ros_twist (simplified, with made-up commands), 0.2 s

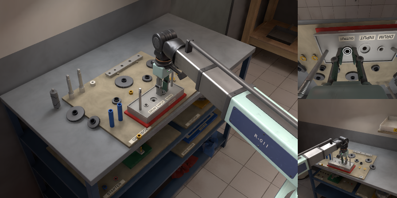R 701 -175 70, 0 0 -100, -2 100 0, 26. Base. Camera 125 540 826, 50 -55 -66, -73 -68 1

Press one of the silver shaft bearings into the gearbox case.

twist: {linear: {x: 0.000, y: 0.000, z: 0.000}, angular: {x: 0.00, y: 0.00, z: 0.00}}
gripper: {position: 0.017}
cmd_vel: {linear: {x: 0.000, y: 0.000}, angular: {z: 0.00}}
